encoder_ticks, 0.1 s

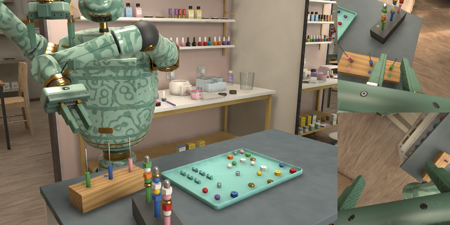R joints 143 23 -93 95 -93 125 -149, 403 -75 389, 0 0 -100, 0 100 0, 110. L joints 118 -2 -117 73 111 -118 -20, 631 84 195, 51 58 -63, 75 -66 0, 26. Torso joints 263. Base. Camera 1378 374 410, -97 -9 -23, -9 100 -1
3679,2313,995,3131,987,3470,351,110,3396,2029,722,2879,3307,709,1822,26,263,0,0,2048

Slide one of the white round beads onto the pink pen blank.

3680,2312,995,3130,987,3471,351,110,3446,2141,720,3024,3330,742,1829,26,263,0,0,2048
